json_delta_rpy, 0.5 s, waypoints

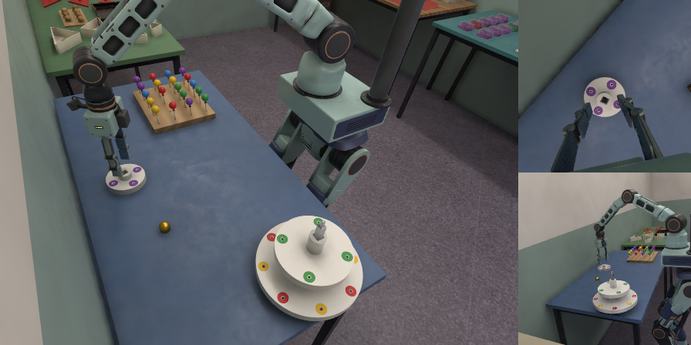R 616 -94 79, 0 0 -100, -49 -87 0, 58. Base. Camera 648 637 701, -40 -59 -70, -86 51 7

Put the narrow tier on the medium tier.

{"arm": {"position": {"x": 0.2, "y": -0.3, "z": -35.4}, "rotation": {"roll": 0.0, "pitch": -0.1, "yaw": 0.0}}, "base": {"forward": -0.1, "left": 0.0, "turn_left": 0.0}}
